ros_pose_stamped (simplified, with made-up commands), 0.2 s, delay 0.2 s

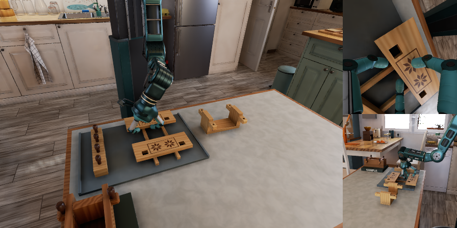R 345 -241 31, -35 12 -93, -16 97 19, 52, tips 0 -34 139, 30 17 139, -30 17 139. Base. Camera 899 -566 534, -62 53 -57, 64 77 2
pose: {position: {x: 0.3450, y: -0.2409, z: 0.0307}, orientation: {x: 0.094, y: -0.978, z: -0.079, w: 0.171}}
gripper: {position: 0.0519}
thumb: {thumb_x: 0.0000, thumb_y: -0.0345, thumb_z: 0.1388}
index: {index_x: 0.0295, index_y: 0.0170, index_z: 0.1389}
middle: {middle_x: -0.0297, middle_y: 0.0171, middle_z: 0.1388}
base: {forward: 0.0000, left: 0.0000, turn_left: 0.000}

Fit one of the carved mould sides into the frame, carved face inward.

pose: {position: {x: 0.3263, y: -0.2357, z: 0.0226}, orientation: {x: 0.094, y: -0.977, z: -0.078, w: 0.172}}
gripper: {position: 0.0522}
thumb: {thumb_x: 0.0000, thumb_y: -0.0340, thumb_z: 0.1387}
index: {index_x: 0.0298, index_y: 0.0171, index_z: 0.1390}
middle: {middle_x: -0.0296, middle_y: 0.0169, middle_z: 0.1388}
base: {forward: -0.0001, left: 0.0000, turn_left: 0.000}
